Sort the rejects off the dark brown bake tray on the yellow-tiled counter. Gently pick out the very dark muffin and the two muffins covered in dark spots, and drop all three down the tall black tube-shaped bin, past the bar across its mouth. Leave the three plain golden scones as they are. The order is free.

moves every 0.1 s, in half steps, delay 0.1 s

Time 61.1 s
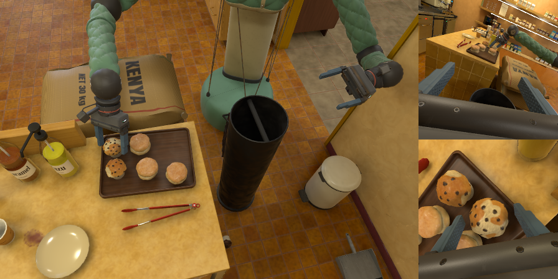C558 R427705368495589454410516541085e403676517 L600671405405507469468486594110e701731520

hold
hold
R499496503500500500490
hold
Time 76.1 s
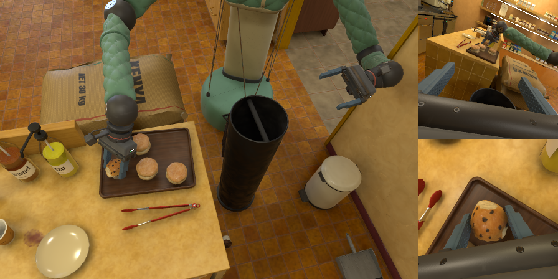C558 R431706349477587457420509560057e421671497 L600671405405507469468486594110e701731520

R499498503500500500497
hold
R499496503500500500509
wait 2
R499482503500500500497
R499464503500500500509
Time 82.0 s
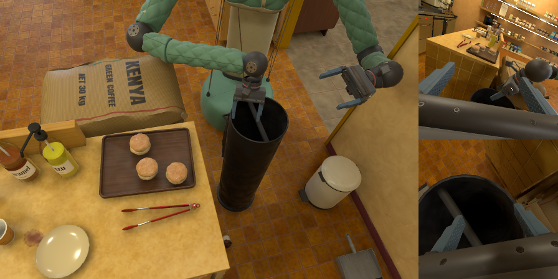C558 R542726416495591459401500513085e436696499 L600671405405507469468486594110e701731520

hold
hold
hold
hold
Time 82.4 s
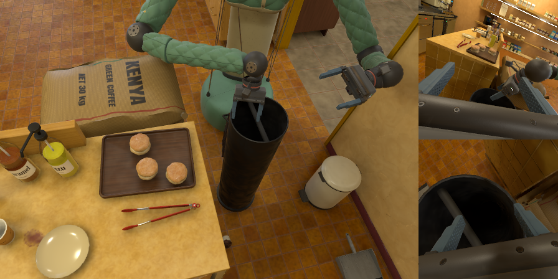C558 R542726416495591459401500513085e436696499 L600671405405507469468486594110e701731520

hold
hold
R499470503
R498440504
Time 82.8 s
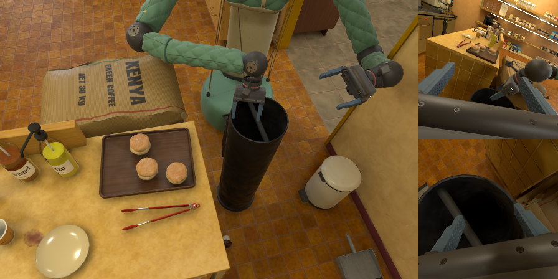C558 R542725416495591459401500513085e436696499 L600671405405507469468486594110e701731520

R493412504
R485402509
R469400519
R452404529500502500500
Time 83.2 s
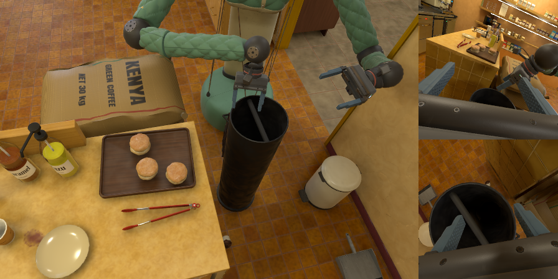C558 R540708418495591459401500513085e434690496 L601671405405507469468486594110e701731520

R432422543500506500500e437436515
R416444550500508500500e421436531
R407466556500508500500
R402480559500508500500
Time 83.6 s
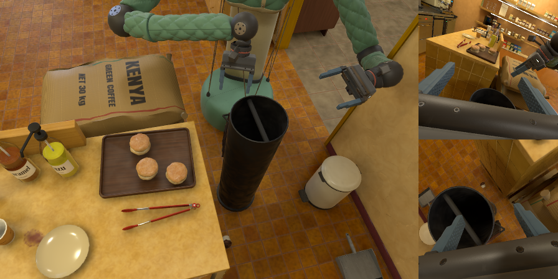C558 R525693426493591458402500517085e422678499 L600671405405507469468486594110e701731520

R402488559500510500500
R402492559500512500500
R403492560502512499500
R402492561503512501500
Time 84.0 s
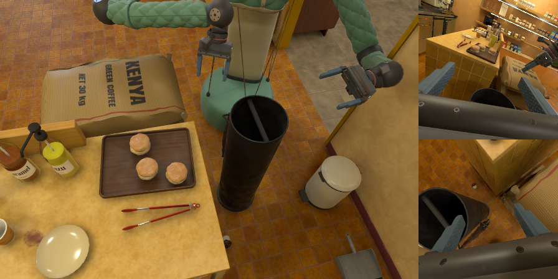C558 R505691438490591459403501525085e405676515 L600671405405507469468486594110e701731520

R401490560501512502500
R399492561501512502500e433478594
R401492560500512500500e436474599
R401494560500514500500e441474603
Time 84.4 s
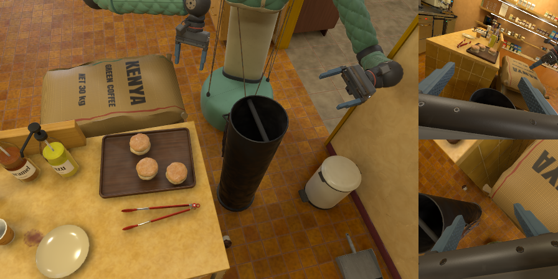C558 R484690451486591460406500533085e390673534 L600671405405507469468486594110e701731520

R403494560500514500500
R400494563500516500500
R403496563500514500500
R401498564501514502500 L497500499500500500476
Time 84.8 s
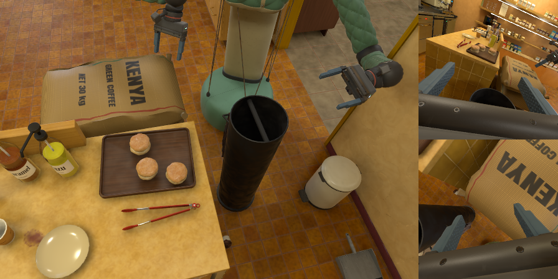C558 R463689463483591462410501543085e378666558 L600671405405507469468486594110e701731520

R404498562501514502500 L492514486499502498500
R403498563500516500500 L485530467499502494500
R404500565500516500500 L476548452498504489500
R408502565500514500500 L470558443496506486500
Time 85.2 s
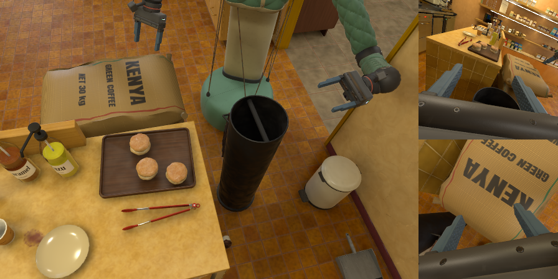C558 R442689476478591464415500552085e370657585 L598676400405510470469488594086e699731517

R408502565500514500500 L467570438496510481500
R406502566500514500500 L463576434494510478500e460490433
R409502566500512500500 L459580436494512475500e457490432
R407502567501512502500 L457584437494512475500
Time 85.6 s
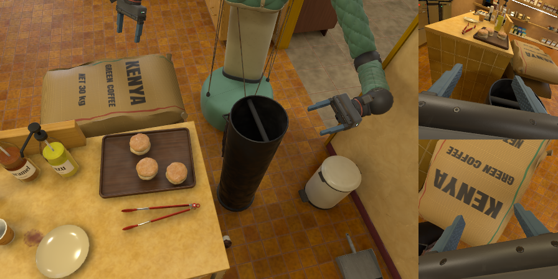C558 R423690489475591466420501560085e369642611 L590691387405522476475495597086e693729506

R407504567501514502500 L457582437493512474500
R407506567500514500500 L457584440495512473500
R408506569500512500500e529434590 L453586442495512473500
R413506569500510500500 L454586446494512475500
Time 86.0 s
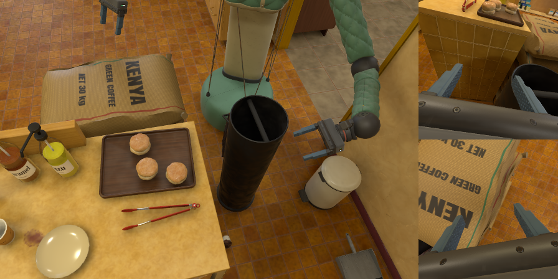C558 R403692503472591469426500568085e373624635 L580709374409538484484502599086e685726492

R412506567500510500500 L453584449493510476500
R412508567500510500500 L453584449494510478500e432490445
R413510569498510501500 L451586450495508480500e424492448
R413510569499508503500 L448584452497506483500e423492453
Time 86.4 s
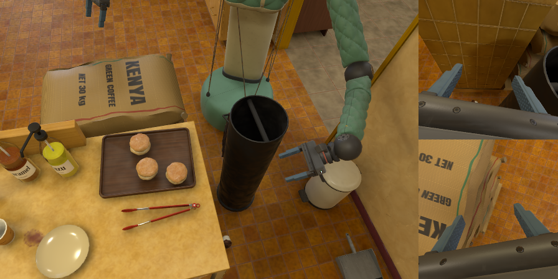C558 R384694517470591471431501573085e381610652 L570728362415552490493508599086e673723480

R416508567501508502500 L448580456498504489500e422496460
R425508561500506500500 L453572461
R434508554500504500500 L458564465
R441506549 L463554469
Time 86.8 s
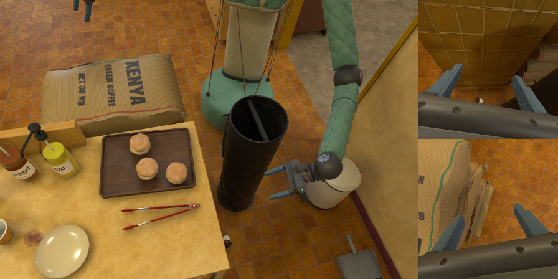C558 R366697530468591472435500576085e388601662 L559745353418557492497510599086e658722473

R454504539 L471542475
R463502532e504500507 L477534481
R483500518 L488518491
R495498508
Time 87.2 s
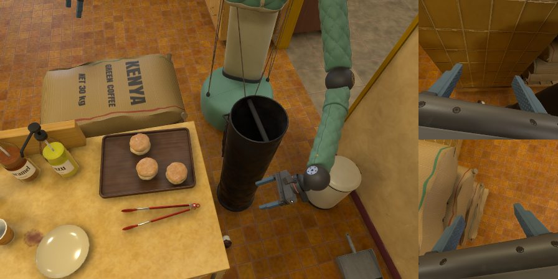C558 R356699538468591472435500576085e392597667 L553754348418557492497510599086e648722469

hold
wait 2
R503496501
R504496500
R506496499 L505494501
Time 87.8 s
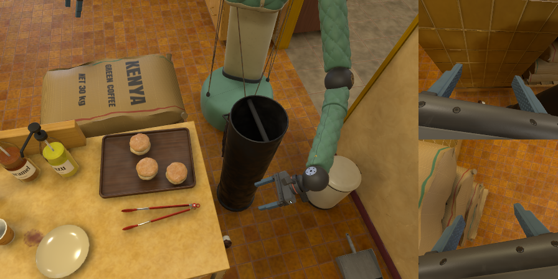C558 R356699538468591472435500576085e393597668 L552754348419557491496510599086e647722469

hold
hold
R503496501
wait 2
R501500502 L501500502
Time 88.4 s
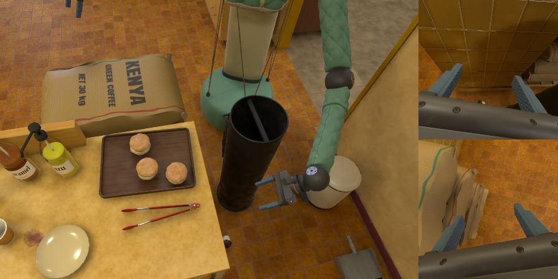C558 R357699538468591472435500576085e392597667 L553754348419557491496510599086e648722469

R503506501e492518491 L501508502e488512496
R503514501e492528491 L501516502e489520497
R503522501e493536492 L503524501e491526496
R501526502e493538492 L503524501e492528495
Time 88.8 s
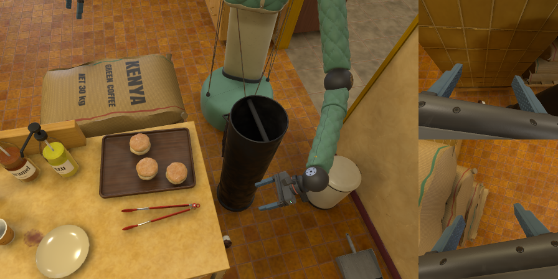C558 R357701538468591473435500576085e392599667 L553756348419557491496510599086e647725469

R502534503e492544491 L501534502e491536496
R502538503e492550491 L501540502e491540496
R503542501e491552489 L501544502e491540496
R503552501e488554488 L503552501e489544497
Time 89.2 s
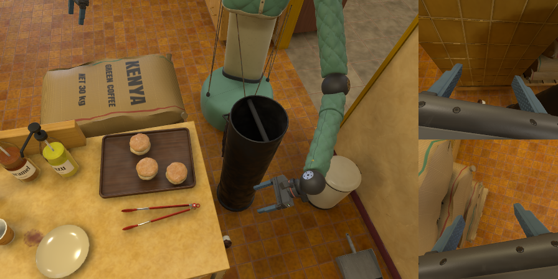C558 R357709538468591473435500576085e392607667 L553763348419557491496510599086e647732469

R503552501e490554487 L503552501e489544497
R501542502e492552491 L501544502e491542496
R501540502e492552491 L501540502e491542496
R502538503e492552491 L501540502e491542496
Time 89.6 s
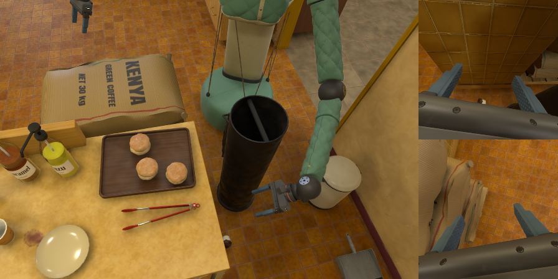C558 R357720537468591473435500576085e392616667 L553774348419557491496510599086e647742469

R503540501e492550491 L501540502e491542496
R503540501e492552491 L501540502e491542496
R503540501e492550491 L503540501e491540496
R501538502e493550492 L503540501e492540495
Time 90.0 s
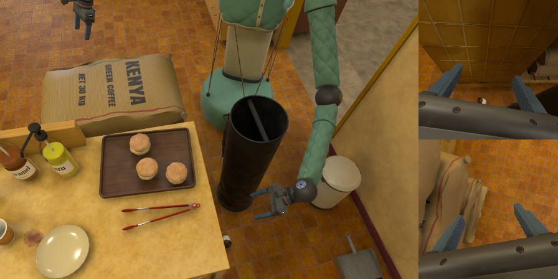C558 R357729538468591473435500576085e392626667 L553784348419557491496510599086e647751469

R501540502e492550491 L501540502e492542495
R501538502e493550492 L501538502e492542495
R503540501e492552491 L501542502e491542496
R503538501e493550492 L501540502e491540496
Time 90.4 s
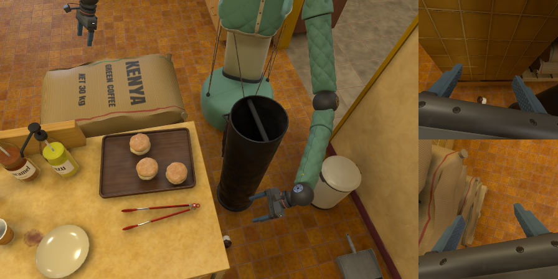C558 R357738538468591473435500576085e392635667 L553793348419557491496510599086e647760469

R503538501e492548491 L501538502e491540496
R501536502e493546492 L502536499e492540495
R501540502e493550492 L503542501e492542495
R501542502e493552492 L501542502e493542497
